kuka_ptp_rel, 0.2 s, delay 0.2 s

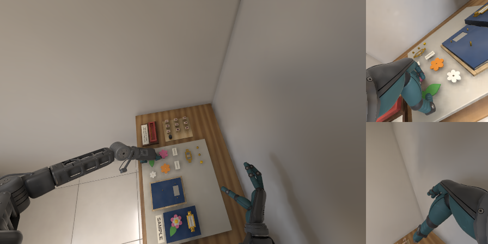R joints -46 14 -10 138 -7 -2 63, 372 -126 343, 62 68 -38, 77 -44 46, 96, tips 15 -12 123, 21 106 124, 4 106 125, -13 107 122. L joints 9 56 -49 94 81 -30 -52, 395 262 50, 2 -1 -100, -49 87 -1, 26, tips 16 -18 107, 16 -76 108, 6 -43 74, -10 -40 67. Torso joints 573. Base. Camera 223 20 901, 48 15 -87, 31 -95 0

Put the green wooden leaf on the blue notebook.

L: PTP_REL {A1 0.17, A2 -0.20, A3 -0.02, A4 -0.30, A5 0.20, A6 -0.30, A7 -0.21}
L: GRIP(26.6)
